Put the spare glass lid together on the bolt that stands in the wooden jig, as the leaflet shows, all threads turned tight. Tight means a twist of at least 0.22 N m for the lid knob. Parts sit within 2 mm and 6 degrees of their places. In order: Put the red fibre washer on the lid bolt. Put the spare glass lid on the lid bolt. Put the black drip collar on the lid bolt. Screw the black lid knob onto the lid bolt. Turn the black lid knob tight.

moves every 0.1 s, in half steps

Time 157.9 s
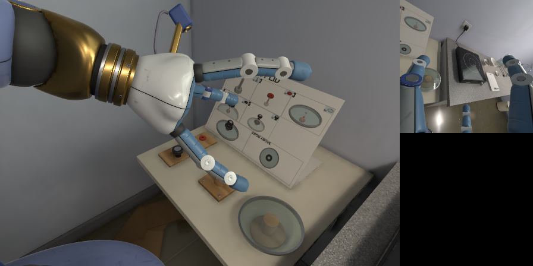C537 R514539310591539512520481404142t500418647i571541647m429541647e450501223

hold
B504504500
B513512500
B522519500
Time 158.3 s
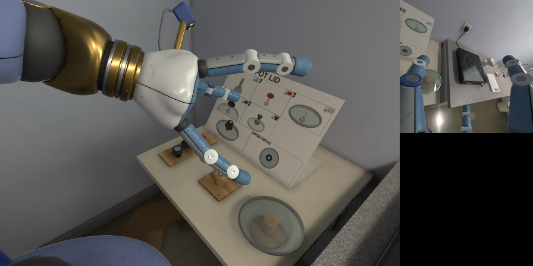C537 R516539314591539512520482404142t500418647i571541647m429541647e451501226

B525522500
B519517500
hold
hold
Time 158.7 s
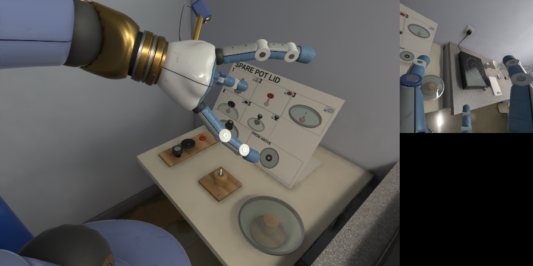C537 R520539322591539511520481404142t500418647i571541647m429541647e455501235

hold
hold
hold
hold
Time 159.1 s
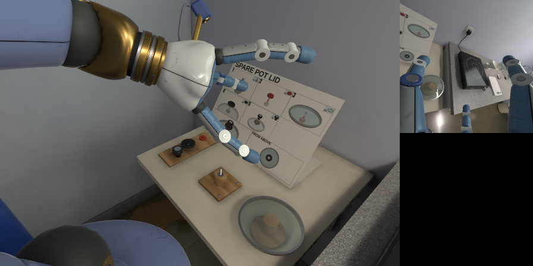C537 R520539322591539511520481404142t500418647i571541647m429541647e455501235

hold
hold
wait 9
R499506509498496501500t500504500i497498500m503498500
R498516522497492503500t500509500i492495500m508495500
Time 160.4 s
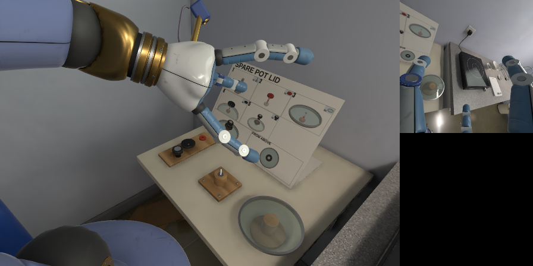C537 R520540323591540513522481404142t500421647i569539647m431539647e456501235

R496532543493486505500t500512500i490494500m510494500
R491544564490478506500t500510500i491495500m509495500
R489560584486468508500t500507500i491495500m509495500
R486570598481462507500t500505500i491495500m509495500
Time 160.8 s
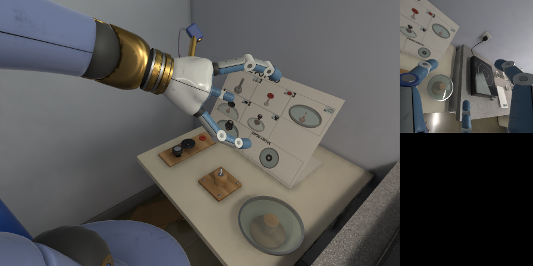C537 R518551339586545525540473412115t500434647i556532647m444532647e458496245

R483576604479458506500t500505500i491495500m509495500
R480578607477456507500t500506500i491495500m509495500
R480576605476454505500t500507500i491495500m509495500
R480576605477452503500t500508500i491494500m509495500
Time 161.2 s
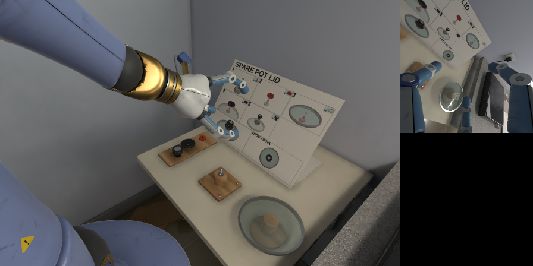C537 R513568363574554541565461435093t500441647i545526647m455526647e459490266

R480576601478450498500t500508500i490494498m510494498
R481574598477448496500t500508500i490494494m510494494
R480572596476448494500t500508500i489494490m510494490
R480570594475448491500t500508500i489494488m511494488
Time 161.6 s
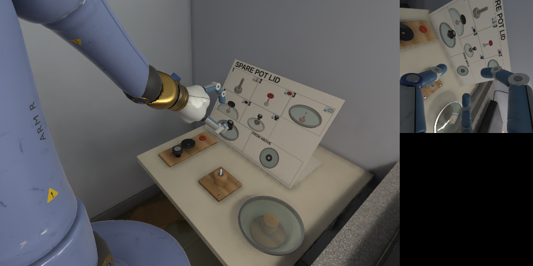C537 R509585384559560554580448471065t500452647i531518639m468518639e460491290

R481568594478446487500t500511494i491495492m509495492
R483564591479444485500t500512489i497498495m503498495
R485560586479442480500t500512487i498499499m502499499e513532585
R486556583480442478500t500510492i499499499m501499499e521536580
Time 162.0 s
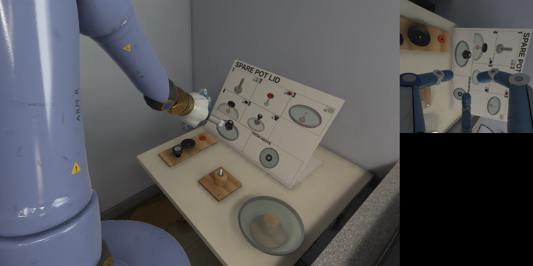C537 R505599404543564564576436513045t500467635i525515633m474515633e461497311

R486550579481444473500t500507500i493496497m507496497e532536569
R489546575482444471500t500494505i499499500m501499500e537538561
R488542567481442469500t500497501e533536551
R490534556481444469500t500501495
